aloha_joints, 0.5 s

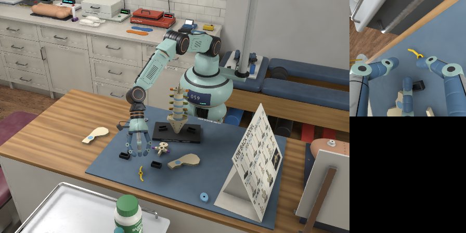R joints 12 60 57 47 37 106, 791 -52 108, 56 33 -76, -66 -37 -65, 34, tips 0 -25 146, 21 13 146, -22 12 146. Torso joints 321. Base. Camera 1756 451 1054, -77 -28 -57, -36 93 3
[0.202, 1.045, 0.987, 0.829, 0.646, 1.851, 0.24, 0.000, -0.025, 0.146, 0.021, 0.013, 0.146, -0.022, 0.012, 0.146, 0.321, 0.000, 0.000, 0.000]

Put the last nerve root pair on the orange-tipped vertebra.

[0.209, 1.102, 1.035, 1.031, 0.566, 1.630, 0.24, 0.000, -0.026, 0.146, 0.021, 0.013, 0.146, -0.022, 0.013, 0.146, 0.321, 0.000, 0.000, 0.000]
